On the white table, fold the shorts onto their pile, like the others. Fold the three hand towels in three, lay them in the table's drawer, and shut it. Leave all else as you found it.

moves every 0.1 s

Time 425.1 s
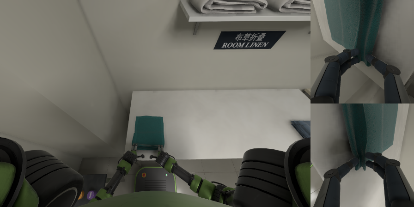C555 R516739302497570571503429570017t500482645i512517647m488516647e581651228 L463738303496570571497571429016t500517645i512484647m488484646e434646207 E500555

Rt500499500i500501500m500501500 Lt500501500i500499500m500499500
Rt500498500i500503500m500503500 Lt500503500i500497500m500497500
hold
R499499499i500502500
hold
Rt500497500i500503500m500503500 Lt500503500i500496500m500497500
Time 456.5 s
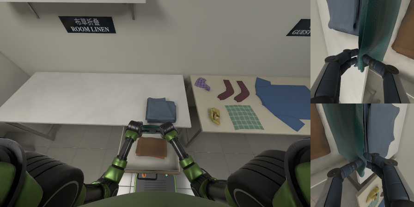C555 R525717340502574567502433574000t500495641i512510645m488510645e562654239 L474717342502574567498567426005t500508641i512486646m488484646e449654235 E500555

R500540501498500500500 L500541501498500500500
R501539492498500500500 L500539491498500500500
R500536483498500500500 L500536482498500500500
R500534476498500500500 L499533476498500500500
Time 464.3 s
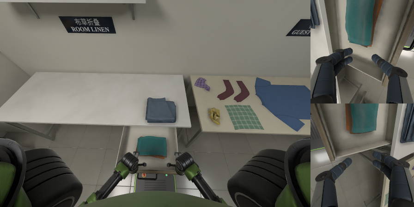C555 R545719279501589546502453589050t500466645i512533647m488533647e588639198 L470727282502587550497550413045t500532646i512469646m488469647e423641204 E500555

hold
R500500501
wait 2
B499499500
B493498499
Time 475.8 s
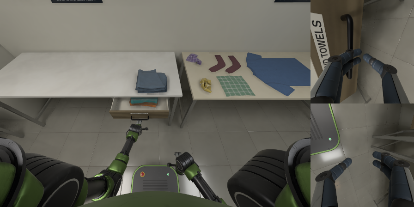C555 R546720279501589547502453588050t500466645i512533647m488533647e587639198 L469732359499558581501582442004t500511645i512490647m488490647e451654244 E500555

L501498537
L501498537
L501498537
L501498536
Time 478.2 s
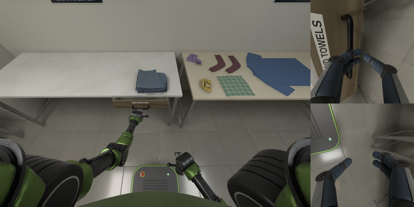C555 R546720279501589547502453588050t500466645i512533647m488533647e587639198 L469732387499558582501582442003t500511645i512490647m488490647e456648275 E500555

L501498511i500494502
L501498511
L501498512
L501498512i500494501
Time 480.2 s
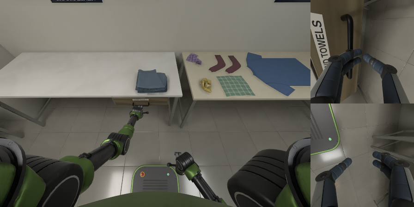C555 R546720279501589546502454589050t500466645i512533647m488533647e587639198 L469732397499558582501582442003t500511645i512490646m488490647e458643287 E500555

L501497512
L501497512
L501497512
L501497512
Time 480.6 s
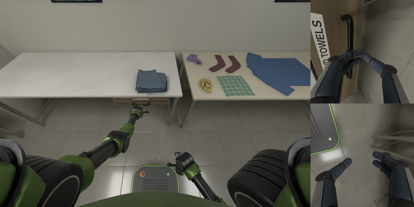C555 R546720279501589547502453588050t500466645i512533647m488533647e587639198 L469732398499558582501582442002t500511645i512491646m488491646e458642289 E500555

L501497513i500492503
L500500500
Li500490503
Lm500489504
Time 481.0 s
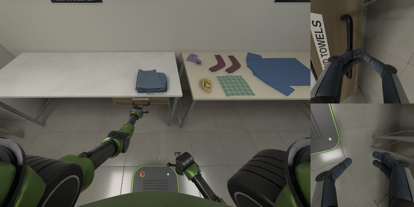C555 R546720279501589546502454589050t500466645i512533647m488533647e587639197 L469732398499557582501582443005t500511645i512489647m488489647e458642289 E500555

hold
hold
L500498503
Rt500499500i500501500m500501500 Lt500501500
L500498501m500494501
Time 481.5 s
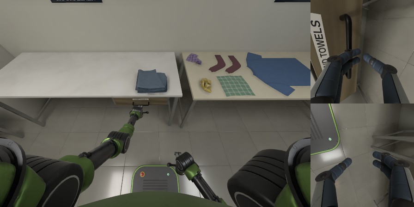C555 R546720279501589546502454589050t500466645i512533646m488533647e587639197 L469732397499558582500582442006t500511645i512488647m488488648e458642288 E500555

Rt500498500i500502500m500502500 L500498498t500502500m500493501
L500497493
Ri500502500m500502500 L500497488t500502500i500494501
Rt500498500i500503500m500503500 L500496481t500502500i500495500m500494500
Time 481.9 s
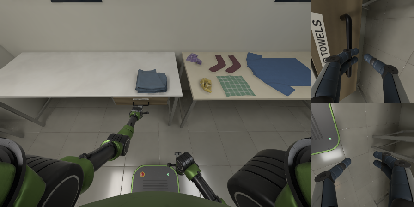C555 R546720279501589546502454589054t500464645i512535646m488535647e587639197 L469731395499558582501582442014t500513645i512482648m488482648e457643285 E500555

Ri500502500m500502500 L500497476499500500500t500502500i500501499m500500499
Rt500497500i500503500m500503500 L499497473t500503500m500503498
Rt500498500i500502500m500502500 L499497473i500502499m500503499
Rt500496500i500504500m500504500 L498497473t500503500i500500499m500501499
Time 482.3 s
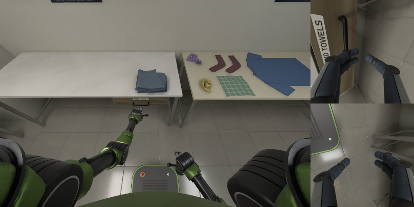C555 R546720279501589546502454589059t500462645i512537646m488537647e587639197 L469731387499559581501581441015t500516646i512484647m488484647e456648276 E500555

Rt500498500i500502500m500502500 L498497473
Rt500496500i500504500m500504500 L498496473499500500500t500503500i500497500m500497500
Rt500498500i500502500m500502500 L498496474t500502500i500499500m500498500
Rt500496500i500504500m500504500 L498496475499500500500t500505500i500495500m500495500
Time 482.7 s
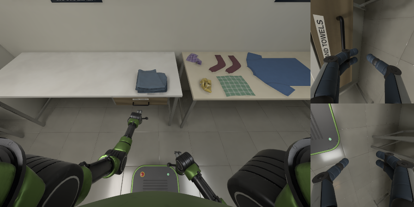C555 R546720279501589546502454589066t500458645i512541646m488541647e587639197 L468730379499559581501581441020t500519646i512482647m488482647e455651267 E500555

Rt500498500i500502500m500502500 L498496476498500500500t500501500i500499500m500499500
Rt500496500i500504500m500504500 L498496477t500506500i500494500m500494500
Rt500499500i500502500m500502500 L498496477498500500500t500501500i500498500m500499500
Rt500496500i500504500m500504500 L498496478498500500500t500507500i500493500m500493500
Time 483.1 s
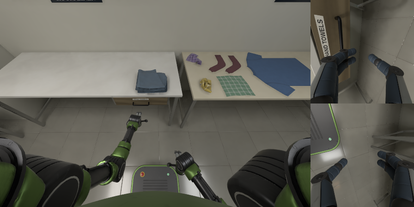C555 R546720279501589546502454589072t500455645i512544646m488544647e587639197 L468729372499561579501579439029t500524646i512478647m488478647e453653259 E500555

Rt500498500i500502500m500502500 L498496477497500500500t500501500i500499500m500499500
Rt500496500i500504500m500504500 L497495478t500507500i500493500m500493500
Rt500499500i500502500m500502500 L497495478497500500500t500501500i500499500m500499500
Rt500496500i500504500m500504500 L497495478t500508500i500492500m500492500
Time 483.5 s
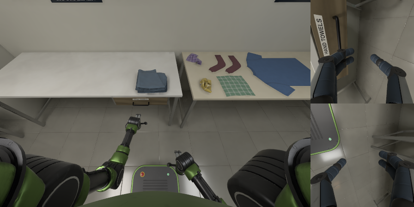C555 R546720279501589546502454589078t500452645i512547647m488547647e587639197 L467727366499563577501577437038t500529646i512473647m488473647e452654253 E500555

Rt500498500i500501500m500501500 L497495478498500500500t500501500i500499500m500499500
Rt500495500i500504500m500504500 L497496478497500500500t500508500i500492500m500492500
Rt500499500i500502500m500502500 L496495478t500501500i500499500m500499500
Rt500496500i500505500m500505500 L496496478497500500500t500508500i500491500m500491500
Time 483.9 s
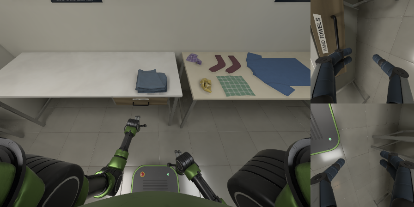C555 R546720279501589546502454589085t500448645i512550647m488550647e587639197 L466726359499565576501576435049t500534646i512468647m488468647e451654247 E500555

Rt500499500i500502500m500502500 L496495478t500501500i500499500m500499500
Rt500496500i500504500m500504500 L496495478497500500500t500508500i500491500m500491500
Rt500498500i500502500m500502500 L496494478t500501500i500499500m500499500
Rt500495500i500504500m500504500 L496495478497500500500t500508500i500491500m500491500
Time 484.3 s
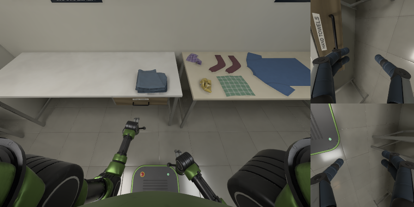C555 R546720279501589546502454589092t500445646i512554647m488554647e587639197 L465725352499568574501574432060t500539646i512462647m488462647e450654241 E500555

Rt500498500i500502500m500502500 L496494478497500500500t500502500i500498500m500498500
Rt500496500i500504500m500504500 L496494478t500509500i500491500m500491500
Rt500498500i500502500m500502500 L496494479497500500500t500502500i500498500m500498500
Rt500496500i500504500m500504500 L495495478t500508499i500492499m500492499
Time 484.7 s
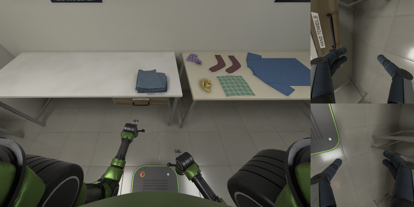C555 R546720279501589546502454589099t500441646i512557647m488557647e587639197 L464723345499570572501572430073t500546646i512455647m488455647e449654235 E500555

Rt500498500i500502500m500502500 L495494479497500500500t500502499i500498499m500497499
Rt500496500i500504500m500504500 L495494478t500508500i500492500m500492500
Rt500498500 L495494479497500500500t500501500i500498500m500499500
Rt500496500i500504500m500504500 L495494479t500508500i500492500m500493500
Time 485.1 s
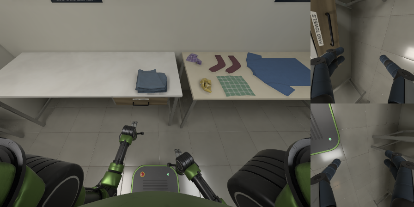C555 R546720279501589546502454589107t500438646i512561647m488561647e587639198 L462721339499572570501570428085t500551646i512449647m488450647e448654230 E500555

Rt500498500 L494494479497500500500t500502500i500498500m500498500
Rt500496500i500504500m500504500 L494494478t500508500i500492500m500492500
Rt500498500 L494493479498500500500t500502500i500498500m500498500
Rt500497500i500503500m500503500 L494493478497500500500t500508500i500492500m500492500
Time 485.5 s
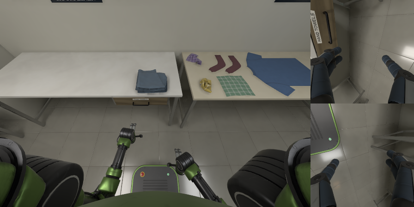C555 R546720279501589546502454589115t500434646i512566647m488566647e587639198 L460720332499574568501568426097t500558646i512443647m488444647e447653224 E500555

Rt500498500i500502500 L494493479t500502500i500498500m500497500
Rt500497500i500503500m500503500 L494493479497500500500t500508500i500492500m500492500
L494493479497500500500t500503500i500497500m500497500
Rt500497500i500503500m500503500 L494493479t500507500i500493500m500493500
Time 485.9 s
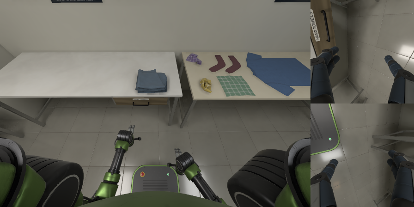C555 R546720279501589546502454589122t500430646i512569647m488569647e587639198 L459717325499576565501565424110t500564646i512437647m488437647e447651219 E500555

L494493479497500500500t500503500i500497500m500497500
Rt500497500i500503500m500503500 L494493479t500507500i500493500m500493500
L494492480497500500500t500503500i500498500m500497500
Rt500497500i500502500m500502500 L494493481t500505500i500495500m500495500
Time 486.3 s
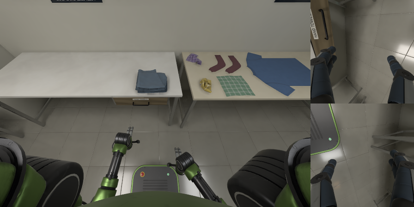C555 R546720279501589546502454589126t500427645i512573647m488572647e587639198 L457715319499577563501563423123t500571646i512431647m488430647e447650213 E500555

L494493482498500500500t500502500
Ri500501500m500501500 L495495485498500500500t500504500i500496500m500496500
Rm500501500 L496496488t500502500m500498500
L497497493
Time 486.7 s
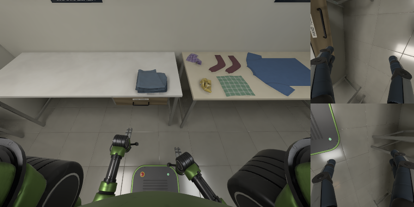C555 R546720279501589546502454589126t500425645i512574647m488574647e587639198 L455714314500579562501562421126t500575646i512426647m488426647e447648209 E500555

L498498496
hold
L500500499
hold
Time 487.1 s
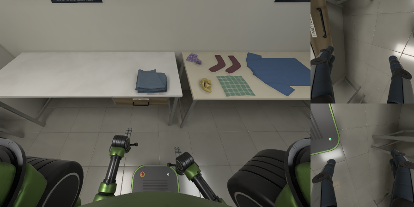C555 R546720279501589546502454589126t500425645i512574647m488574647e587639198 L455713314499579562501562421126t500575646i512426647m488426647e447648208 E500555

hold
hold
hold
hold
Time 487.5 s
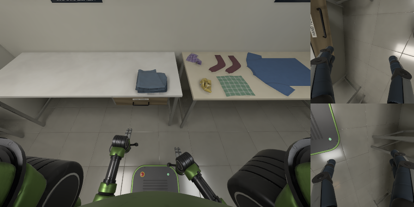C555 R546720279501589546502454589126t500425645i512574647m488574647e587639198 L455713314499579562501562421126t500575646i512426647m488426647e447648208 E500555

hold
hold
hold
hold
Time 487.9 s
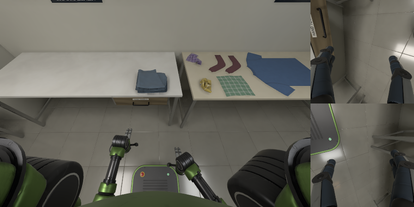C555 R546720279501589546502454589126t500425645i512574647m488574647e587639198 L455713314499579562501562421126t500575646i512426647m488426647e447648208 E500555

done
